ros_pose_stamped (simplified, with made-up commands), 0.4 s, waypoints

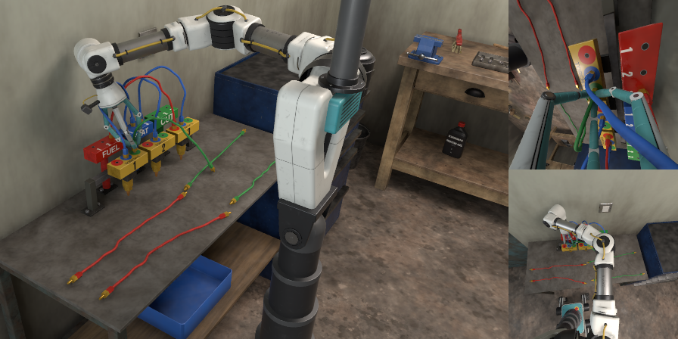R 605 -112 178, -27 -21 -94, 73 -68 -6, 8, tips 0 -9 198, 9 6 196, -8 7 199. Base. Camera -289 876 929, 38 -76 -53, -87 -49 8
pose: {position: {x: 0.6047, y: -0.1117, z: 0.1777}, orientation: {x: 0.901, y: 0.398, z: -0.168, w: 0.041}}
gripper: {position: 0.0079}
thumb: {thumb_x: 0.0000, thumb_y: -0.0095, thumb_z: 0.1976}
index: {index_x: 0.0089, index_y: 0.0063, index_z: 0.1963}
middle: {middle_x: -0.0081, middle_y: 0.0069, middle_z: 0.1990}
base: {forward: 0.0000, left: 0.0000, turn_left: 0.000}

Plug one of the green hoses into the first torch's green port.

pose: {position: {x: 0.6040, y: -0.1128, z: 0.1772}, orientation: {x: 0.913, y: 0.404, z: -0.057, w: 0.013}}
gripper: {position: 0.0198}
thumb: {thumb_x: 0.0000, thumb_y: -0.0172, thumb_z: 0.1998}
index: {index_x: 0.0153, index_y: 0.0082, index_z: 0.1997}
middle: {middle_x: -0.0146, middle_y: 0.0080, middle_z: 0.2001}
